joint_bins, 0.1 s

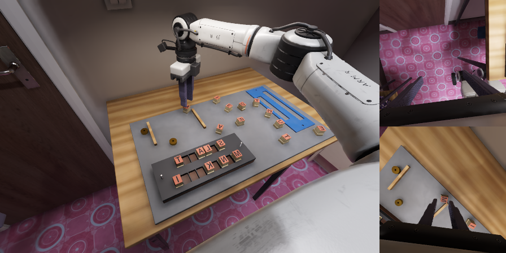R joints 93 27 -93 56 -86 91 -7, 604 -237 77, -1 0 -100, 58 -81 -1, 38. L joints 66 71 -45 124 96 -112 51, 350 330 140, 0 0 -100, 0 -100 0, 128. Torso joints 292. Base. Head -25 47. Camera 142 -34 461, 62 -29 -73, -42 -91 0

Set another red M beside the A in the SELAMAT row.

128 128 128 128 128 128 128 76 128 128 128 128 128 128 128 255 128 128 128 128 128 128
